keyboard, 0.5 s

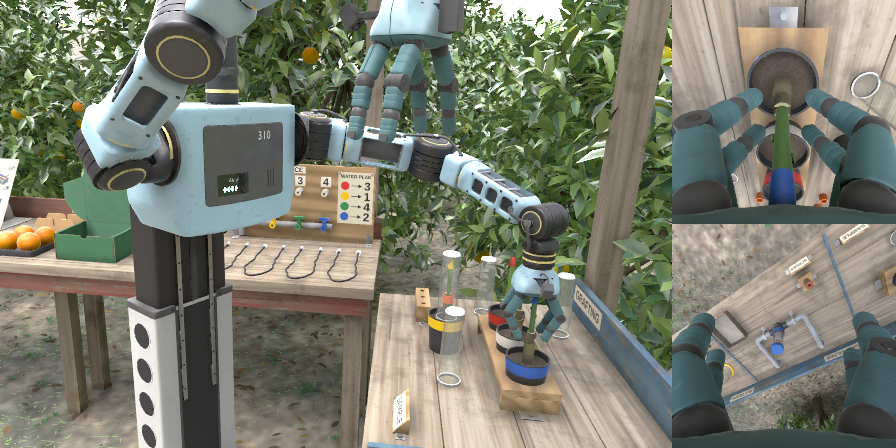R 76 37 567, 0 100 0, 62 0 79, 112, tips 19 -66 131, 19 66 131, -19 66 131, -19 -66 131. L 394 452 941, 0 100 -1, -99 0 13, 35, tips 18 26 131, 19 -26 131, -19 -25 131, -19 25 131. Base. Camera 592, 1 25 97, 100 -3 0

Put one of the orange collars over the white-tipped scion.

R> d1 r1 w1 L> d1 r104 w1
